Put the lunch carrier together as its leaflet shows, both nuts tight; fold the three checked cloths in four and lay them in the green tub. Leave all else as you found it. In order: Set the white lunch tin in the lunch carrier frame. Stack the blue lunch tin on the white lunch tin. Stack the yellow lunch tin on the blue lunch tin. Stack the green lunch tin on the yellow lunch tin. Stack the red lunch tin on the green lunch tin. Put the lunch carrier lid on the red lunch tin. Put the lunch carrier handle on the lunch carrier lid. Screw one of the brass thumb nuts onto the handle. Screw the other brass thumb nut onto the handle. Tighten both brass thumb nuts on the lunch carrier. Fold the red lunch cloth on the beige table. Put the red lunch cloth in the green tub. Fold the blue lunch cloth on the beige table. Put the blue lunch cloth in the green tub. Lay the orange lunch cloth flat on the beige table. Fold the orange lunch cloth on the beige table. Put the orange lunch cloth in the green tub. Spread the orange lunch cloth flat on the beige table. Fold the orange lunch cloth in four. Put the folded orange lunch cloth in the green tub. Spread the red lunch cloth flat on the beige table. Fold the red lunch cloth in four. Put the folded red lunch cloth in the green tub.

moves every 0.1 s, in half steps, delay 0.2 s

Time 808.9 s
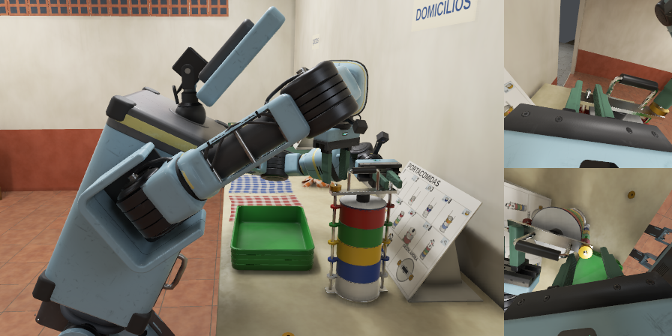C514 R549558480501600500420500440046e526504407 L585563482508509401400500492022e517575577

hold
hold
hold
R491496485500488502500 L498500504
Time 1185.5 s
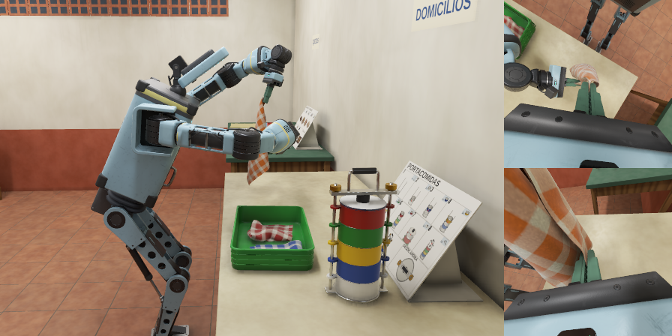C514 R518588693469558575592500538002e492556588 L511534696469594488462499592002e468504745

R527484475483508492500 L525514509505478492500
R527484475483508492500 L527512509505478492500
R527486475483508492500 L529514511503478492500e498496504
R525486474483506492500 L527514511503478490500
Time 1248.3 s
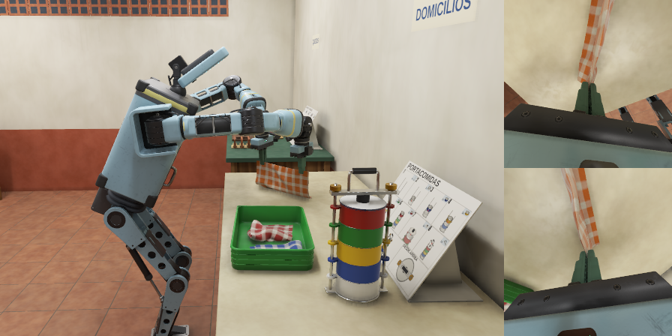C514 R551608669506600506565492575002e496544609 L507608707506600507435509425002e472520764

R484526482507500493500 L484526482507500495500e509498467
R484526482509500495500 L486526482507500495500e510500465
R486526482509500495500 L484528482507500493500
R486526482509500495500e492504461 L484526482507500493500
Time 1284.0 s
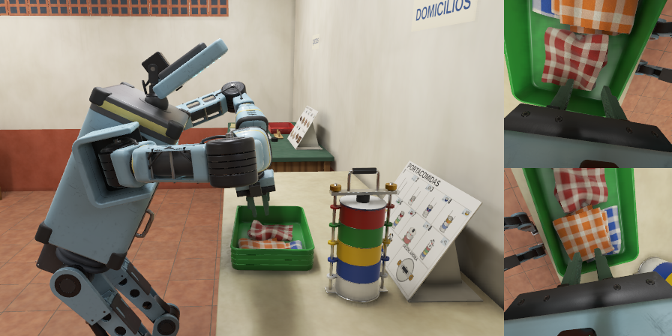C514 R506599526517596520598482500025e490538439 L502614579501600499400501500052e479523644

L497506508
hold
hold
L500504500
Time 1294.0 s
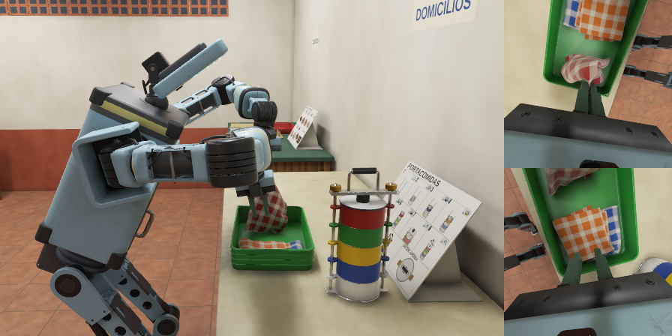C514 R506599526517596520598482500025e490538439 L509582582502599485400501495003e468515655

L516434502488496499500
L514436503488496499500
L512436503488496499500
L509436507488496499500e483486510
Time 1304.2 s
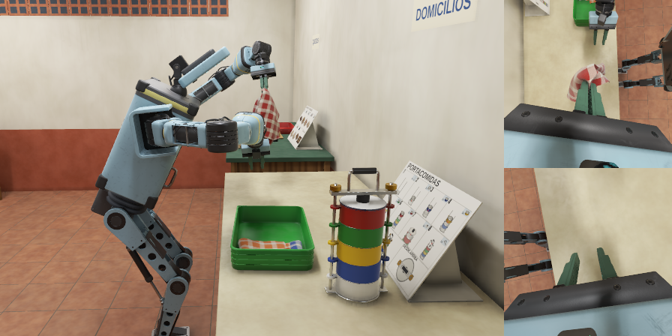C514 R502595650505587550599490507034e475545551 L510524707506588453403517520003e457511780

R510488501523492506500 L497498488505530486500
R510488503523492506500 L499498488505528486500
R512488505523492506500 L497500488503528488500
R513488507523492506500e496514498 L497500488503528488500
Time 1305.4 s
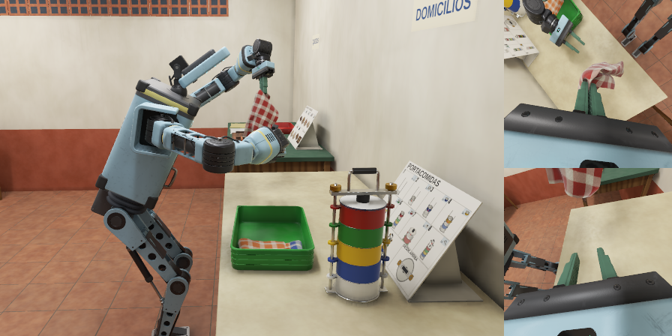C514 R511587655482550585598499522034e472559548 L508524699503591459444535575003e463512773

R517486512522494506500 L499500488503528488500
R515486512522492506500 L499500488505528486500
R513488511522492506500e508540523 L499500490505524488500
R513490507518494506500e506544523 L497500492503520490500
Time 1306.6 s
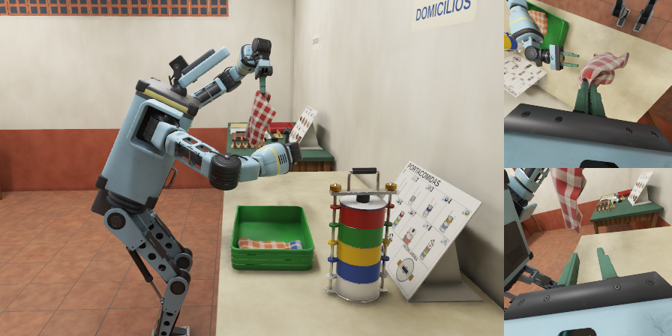C514 R517581659470521593595500531034e476575558 L507524694503593462481537591003e466512768

hold
hold
hold
hold
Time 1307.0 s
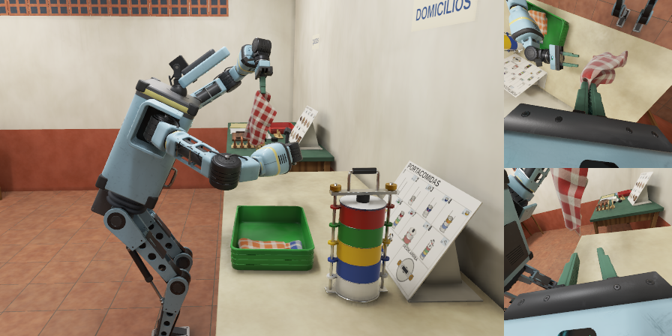C514 R517581659470521593595500531034e476575558 L507524694503593462481537591003e466512768

hold
hold
hold
hold
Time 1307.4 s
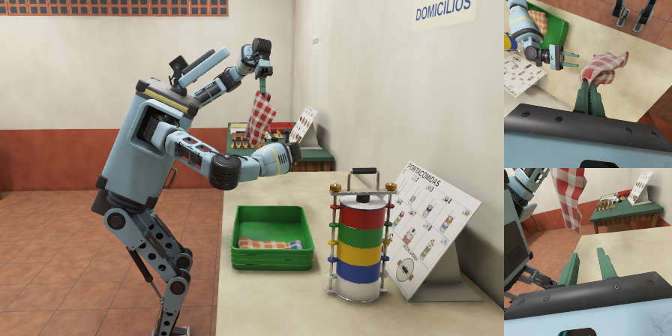C514 R517581659470521593595500531034e476575558 L507524694503593462481537591003e466512768

hold
hold
hold
hold
hold
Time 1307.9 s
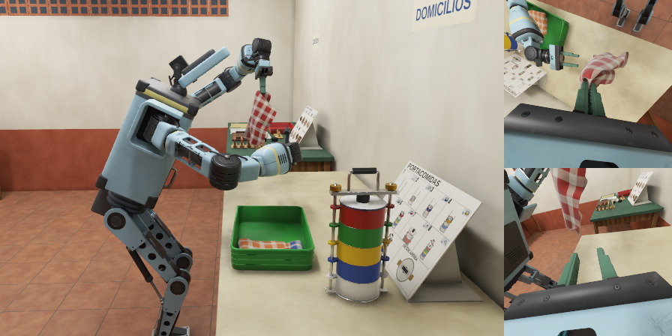C514 R517581659470521593595500531034e476575558 L507524694503593462481537591003e466512768

hold
R497498506502498500500
R493496513502494500500e507514515
R488494523504488502500e511522527
R483490530504484502500e517518534
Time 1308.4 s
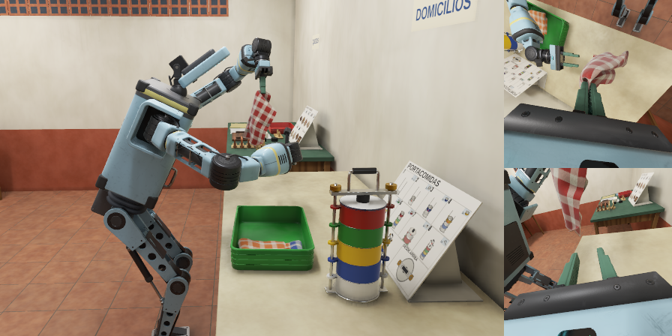C514 R516581661468520593594499533034e477576559 L507524694503593463481537591003e466512768

R480488536506482503500e522512540
R478488542506482503500e522516544
R478490540506484503500e516522544
R478496536504488502500e511518535
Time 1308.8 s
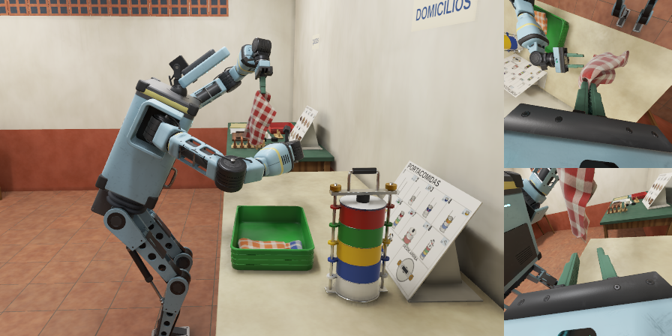C514 R512579669456516588589500545034e481580568 L507524694503593463481537591003e466512768

R481498532502494500500
R483504528 L500500500
R483504526
R486504525
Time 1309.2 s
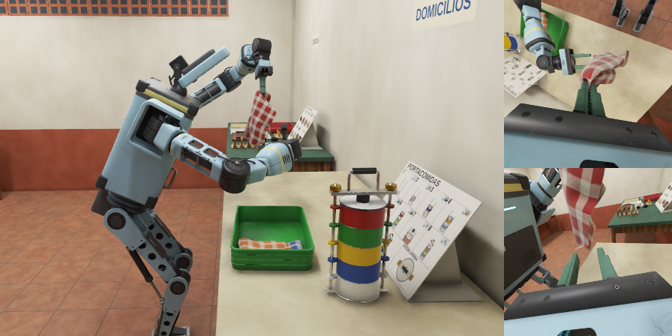C514 R508578676451514586587500550034e483583574 L507524694503593463481537591003e466512768

R488504523
R490504519
R491502513
R495500508
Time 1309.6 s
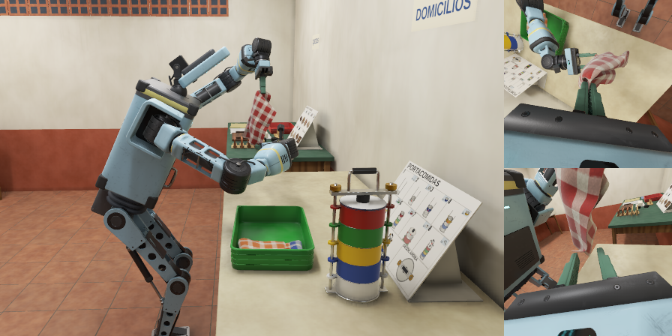C514 R505579680451514586587500550034e483584575 L507524694503593462481537591003e466512768

R498500504
hold
hold
hold
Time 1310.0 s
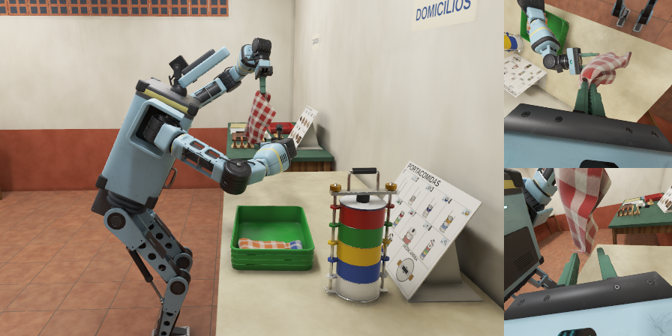C514 R504579682451514586587500550034e483584576 L507524694503593462481537591003e466512768

hold
hold
hold
hold
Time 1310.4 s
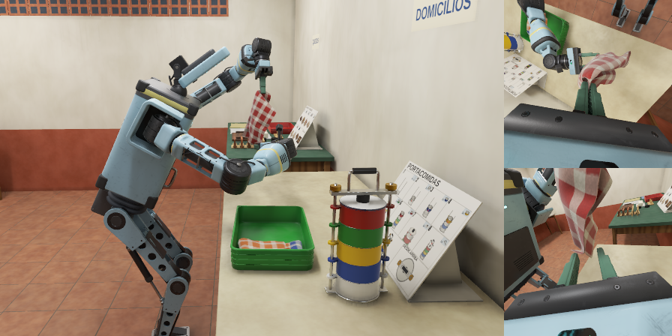C514 R504579682451514586587500550034e483584576 L507524694503593462481537591003e466512768

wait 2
R500502500500500500496
R502506502
R501512506500500500489
R501514506
R501514506
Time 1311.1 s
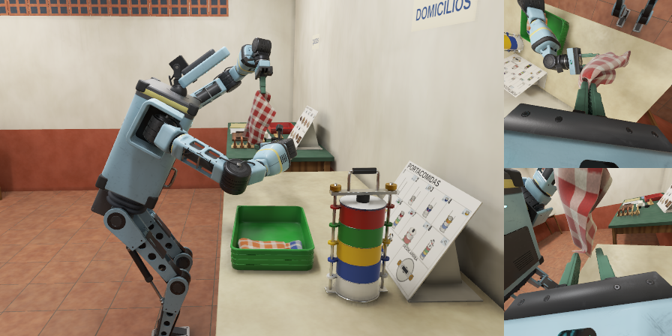C514 R504580682451514586587500550023e483585577 L507524694503593462481537591003e466512768

hold
hold
R500500500500500500480
hold
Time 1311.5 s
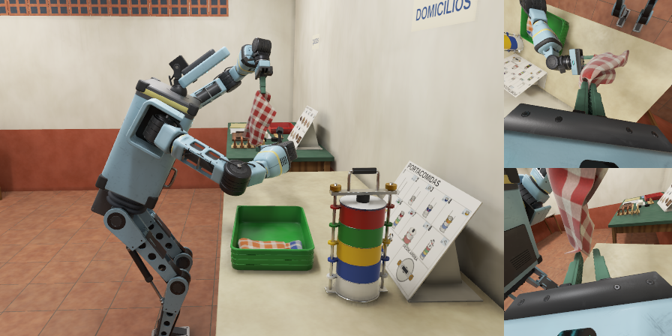C514 R505583683451514586587500550020e483586578 L507524694503593462481537591003e466512768

hold
hold
hold
hold
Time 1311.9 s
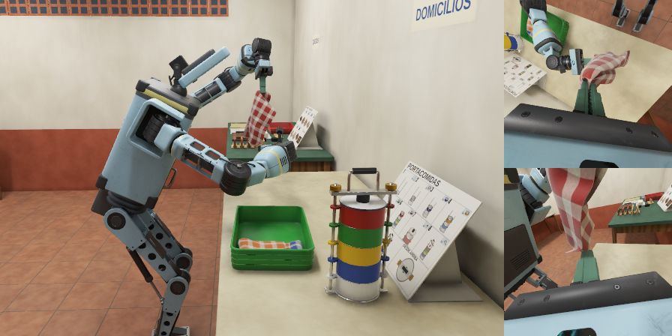C514 R505583683451514586587500550000e483586578 L507524694503593462481537591003e466512768

hold
hold
hold
hold
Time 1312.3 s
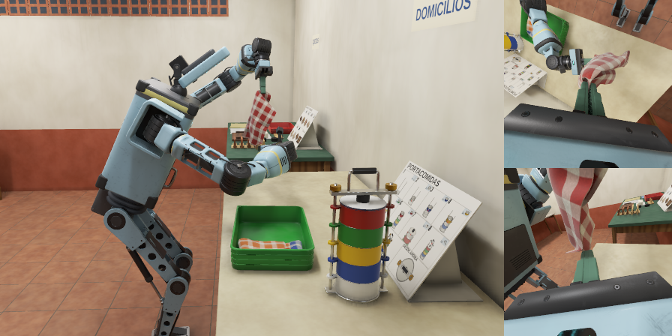C514 R505583683451514586587500550000e483586578 L507524694503593462481537591003e466512768

hold
hold
hold
hold
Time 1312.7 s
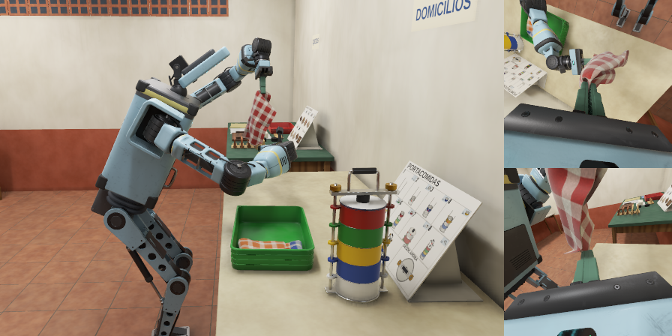C514 R505583683451514586587500550000e483586578 L507524694503593462481537591003e466512768

hold
hold
hold
hold
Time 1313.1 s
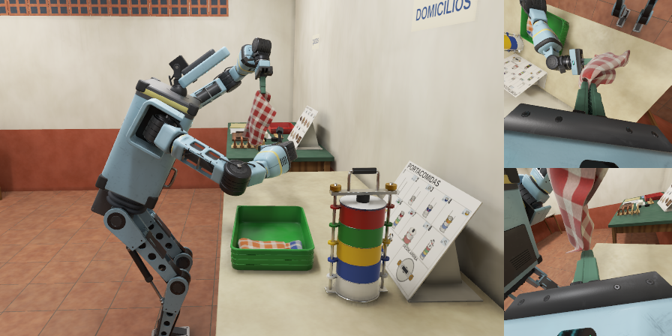C514 R505583683451514586587500550000e483586578 L507524694503593462481537591003e466512768

hold
hold
R500500498500502500512
R497500486502512502500
R493500473504524502524e468506441
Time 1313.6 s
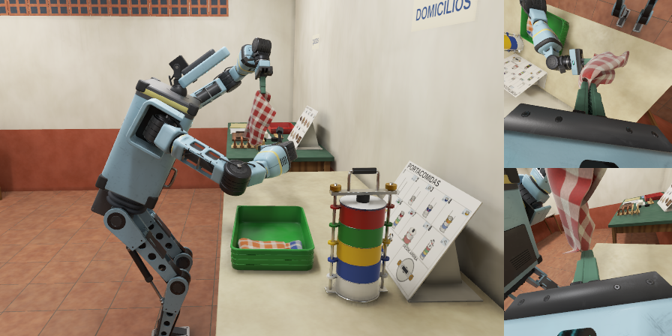C514 R505583683451514586587500550000e483586577 L507524694503593462481537591003e466512768

R489500471506530503500e458506432
R488500479506532503500
R495500491506534501500
R500500500506532503500
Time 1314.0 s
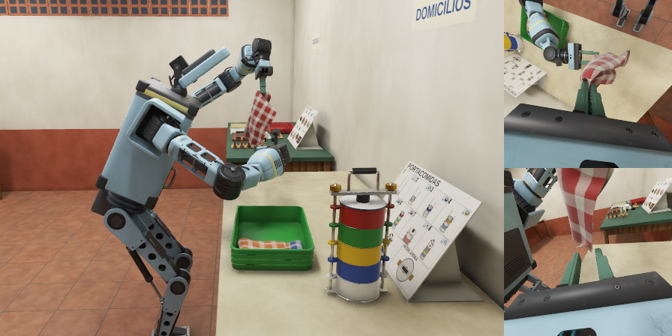C514 R503583678467511594594500533027e475587564 L507524694503593462481537591003e466512768

R500500504504520502500
R499500506502506500500
R499502512
R496502518
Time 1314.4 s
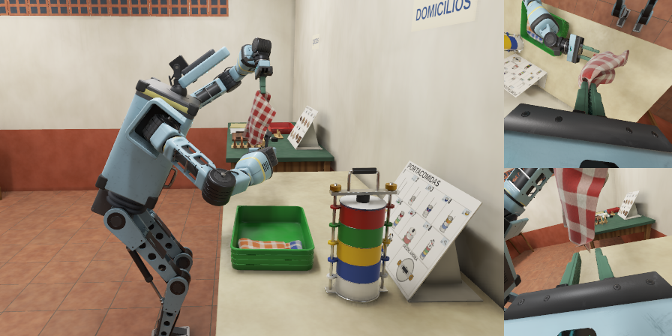C514 R502583678485507599599500515027e470589560 L507524694503593462481537591003e466512768

R496500524
R495500528
R497502530
R495502530e516496518
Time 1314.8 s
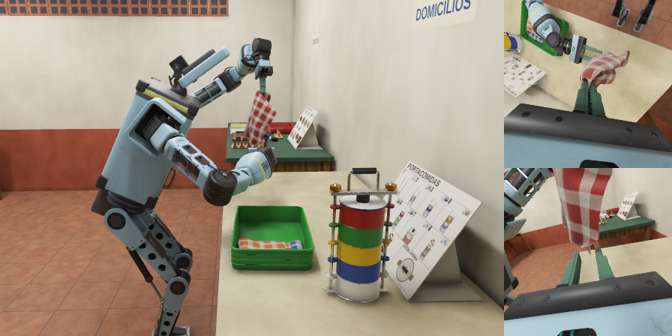C514 R502583682484507599599500516027e472589562 L508524694503593463481537591003e466512768

R495502526
R496502520
R499500514
R499500508
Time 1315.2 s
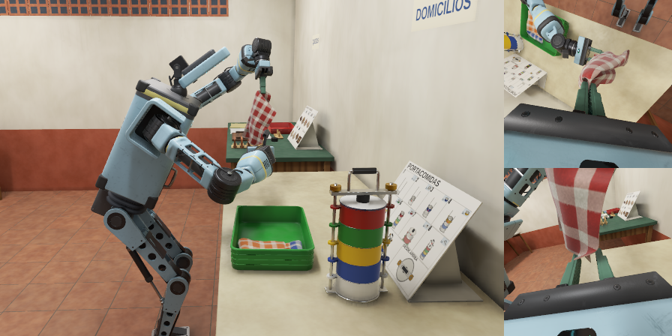C514 R501583689484507599599500516027e475589567 L508524694503593463481537591003e466512768

R500500504
hold
hold
hold
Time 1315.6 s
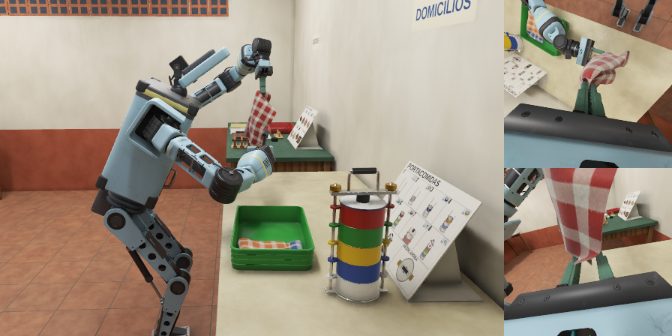C514 R501583690485507599599500516027e476589568 L507524694503593462481537591003e466512768

hold
R500498502512500501497
R500496502522500504500
R500496502530500505496
R502496502532500505492
R502496504532500505500
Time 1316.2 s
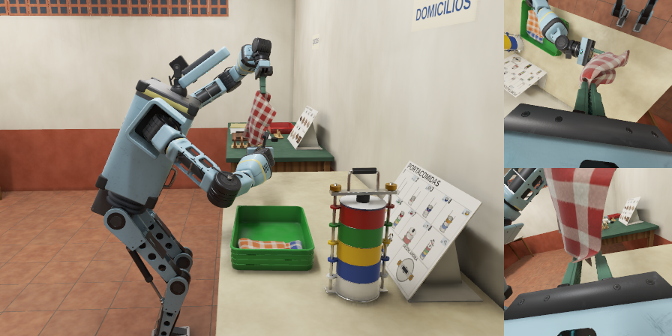C514 R501583691484496599599500516020e471599571 L507524694503593462481537591003e466512768

R502494502528502505500
R502498500516502504500
R500500500506500501500
hold
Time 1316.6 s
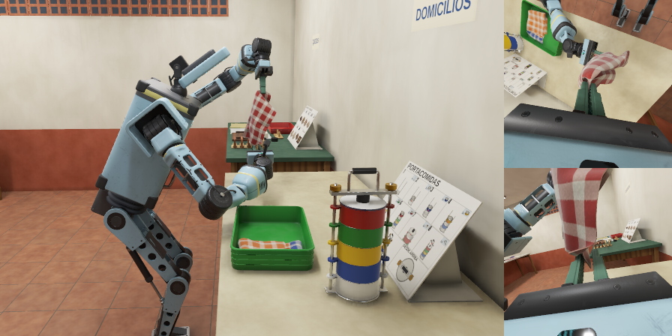C514 R501582691485475596599500516016e464610578 L508524694503593462481537591003e466512768

R498506502500500502484
R500506502
hold
hold
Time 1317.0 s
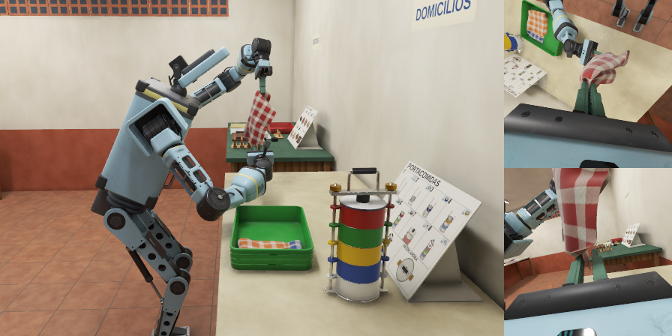C514 R501581691485474595599499515002e464610578 L507524694503593462481537591003e466512768

hold
hold
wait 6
R498502498490500499500
R498498496480500498500
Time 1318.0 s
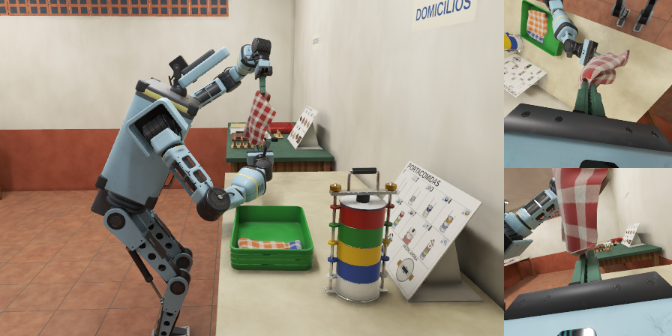C514 R501581691485474595599499515002e464610578 L507524694503593462481537591003e466512768

R501484492472498495500
R499486492466498495500
R501486490464500494500
R501488490466500495500
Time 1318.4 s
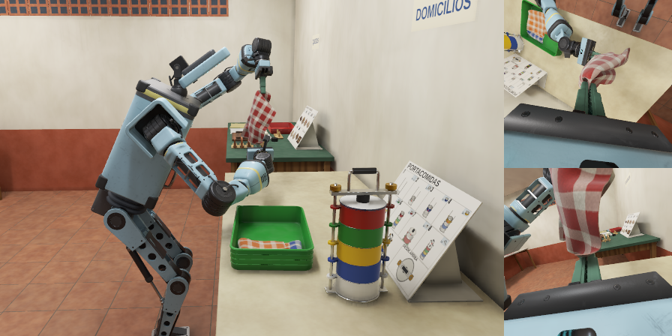C514 R501579690484493599599500516002e471598570 L507524694503593463481537591003e466512768

R501490490470500495500
R501492492476500496500e524432482
R498496496486500499500
hold
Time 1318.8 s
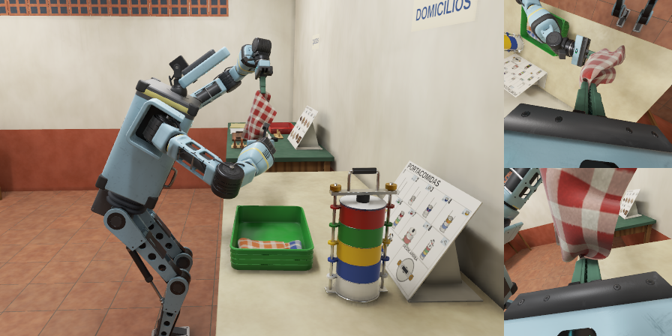C514 R501577688485515598599500515002e479581565 L507524694503593463481537591003e466512768

R500500500
hold
hold
hold
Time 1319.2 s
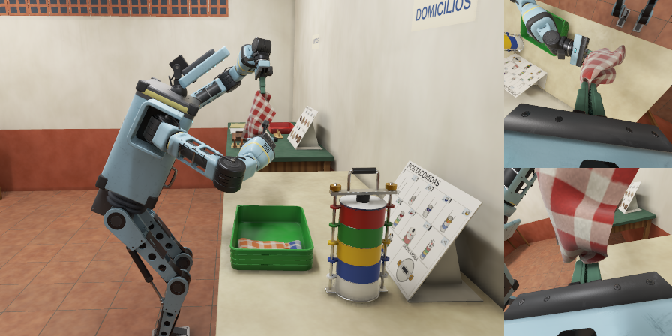C514 R501577687485518597599500515002e479579564 L507524694503593462481537591003e466512768

R500500502
hold
hold
hold
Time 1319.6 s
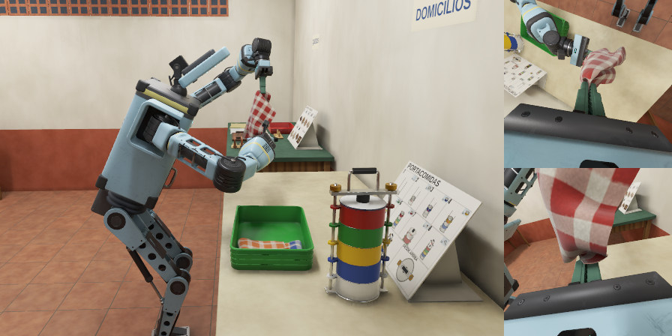C514 R501577688485517597599500515002e479579564 L507524694503593462481537591003e466512768

R498500500
R498500500500498500500
R500500500
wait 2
R500498498496502500500 L500502502500498502500
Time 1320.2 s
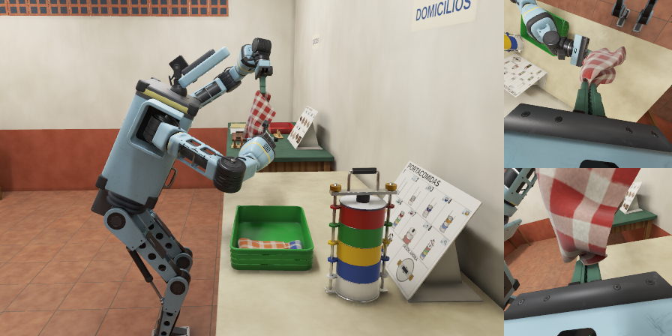C514 R501577688484517597599500516002e479579565 L507524694503593462481537591003e466512768

R503494494492502499500 L499506506498494504500
R503488490486500499500 L501510512493488507500
R503484488480500498500 L500514516491482511500
R506478484474502497500 L500518520488478515500
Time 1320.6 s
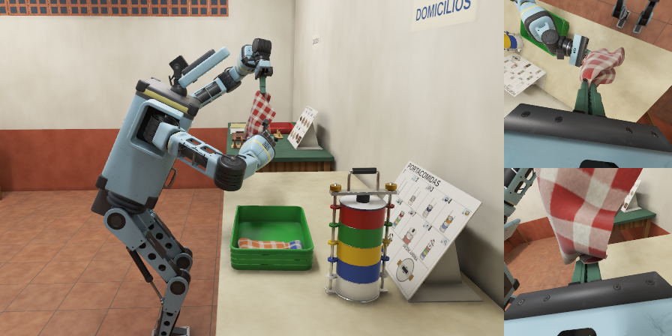C514 R501576687485520597599500515002e480577564 L507524695502592462479538590003e466512769

R508476479470502499500 L500520522488476517500
R508474477468504499500e513420495 L500520522488474517500e487518535
R508474477468504497500e510422501 L500522522488474517500e484518537
R506474478468502497500 L500520524486474517500
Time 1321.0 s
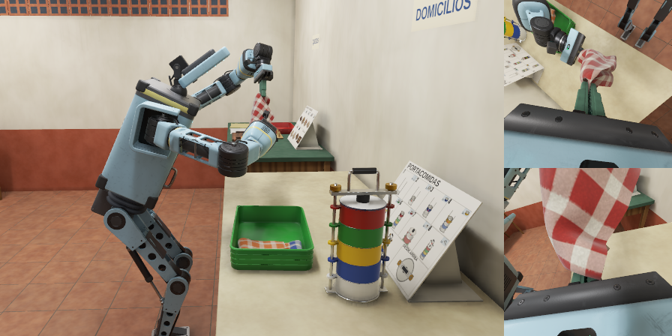C514 R503571683487540591599502513002e483559562 L507528699499589454458542581003e463518777

R508474479468502499500 L500520524486474517500
R508476477468502499500 L502522522488474519500
R508472477468504497500 L502520522488474517500
R508470477468504497500 L500522522488474517500
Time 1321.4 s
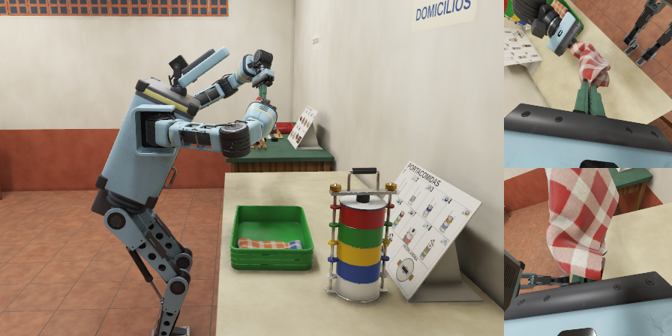C514 R504565678490561579599503510002e485546564 L507533705498584445438542566003e460523784

R508470477468502499500 L500522522486474517500
R508472479468502499500 L502524516486474517500e479518528
R510472483468504499500e503440532 L505528509488474517500
R512470485468504499500 L504530500488474517500
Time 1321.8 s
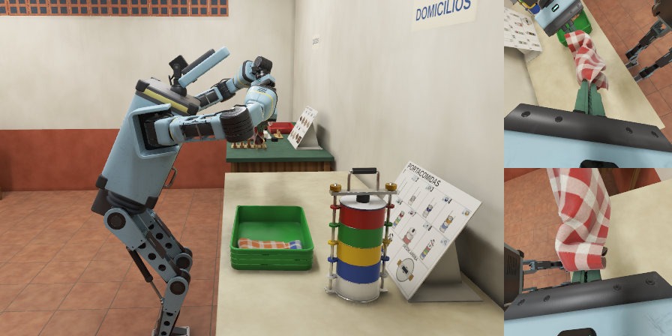C514 R506558672493578562600504507002e486534569 L508538709500578437421538548003e455528791

R513468487468502497500 L505534494486474517500
R513468489470502497500 L507536493486474517500
R515466489470504497500 L507536493488474517500
R515466487468504497500 L505536492488474517500
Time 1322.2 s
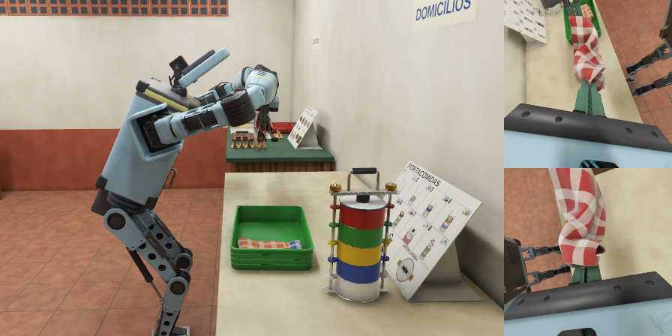C514 R509551669495590543600503504002e487522578 L509545709503572430409531527003e452533796

R513466487468504499500 L505536492486474517500e486516517
R513466489468504499500 L507538493486474517500e484512517
R513464489468502497500 L507536493488474517500e487514513
R513464487468502497500 L507538493488474517500
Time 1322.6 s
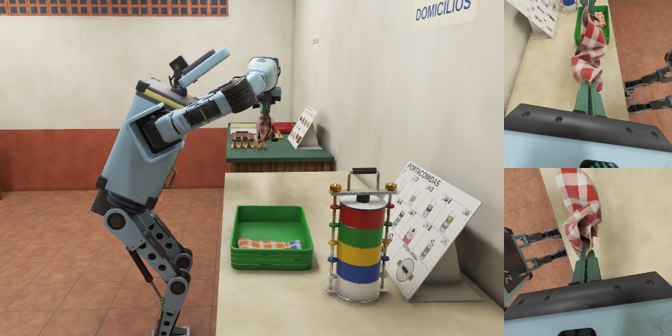C514 R512544667497598521600503500002e486513589 L510553707509565425402520506003e449537799

R513464487470504497500 L507536493488476517500
R511468489472504497500 L505532494488478515500
R511472491476502498500 L505528494491480513500
R507480495482502498500 L502520496493484509500
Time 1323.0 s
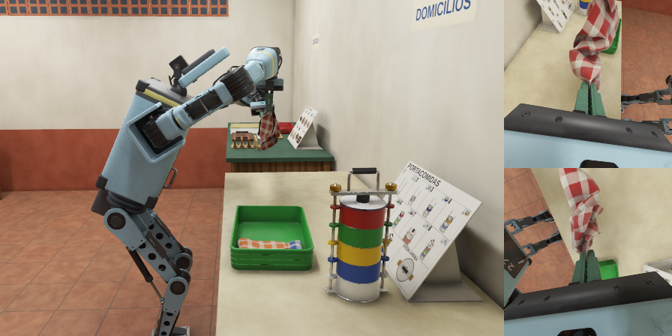C514 R514537664499600500600501498002e485507598 L511560706515561422401508488003e448540801

R505488494488502499500 L502512496495490506531
R502494496 L502506498
hold
L500500500
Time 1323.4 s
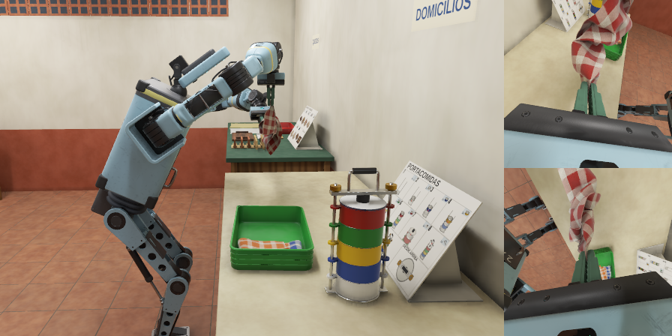C514 R516532663500599486600500496002e483503606 L512565705520557421403500476019e446542802

hold
L498504502496498498500
L498508504492496497500
L495516508488494497500
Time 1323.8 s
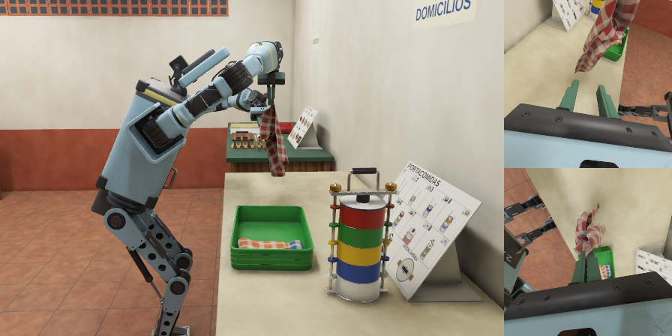C514 R516532663500599486600500496002e483503606 L512565705520557420403500476034e446543802

L491524509482494494500
L489530511477492492500
L489532513475490491500
L488534515473490491500
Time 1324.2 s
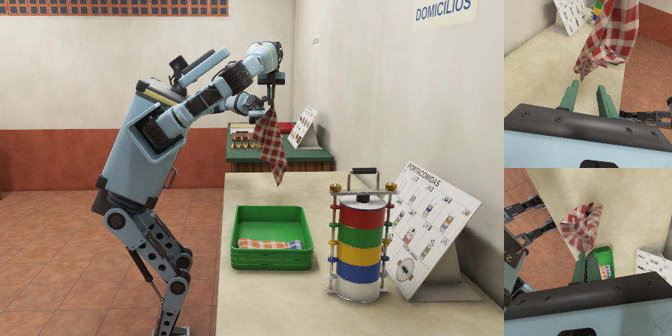C514 R516532663500599486600500496002e483503606 L511568706524550417404501472034e442547805

L488534517473488489500
L488532515475488491500
L491526513478492494500
L493518509484494494500
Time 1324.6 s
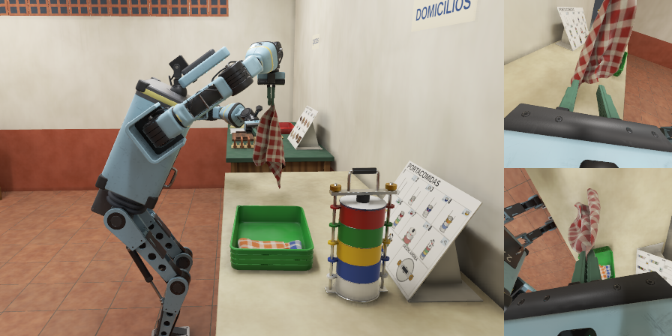C514 R516532663500599486600500496002e483503606 L508577709536528411407501463034e430560810

L497512506
L498506502496498498500
hold
L500500500
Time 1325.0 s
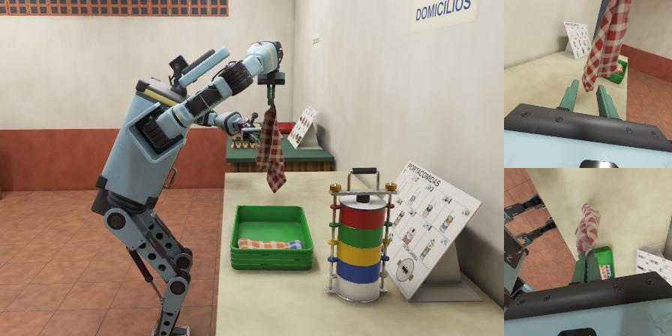C514 R516532663500599486600500496002e483503606 L507580711540518410409500459034e426565811

hold
hold
hold
hold
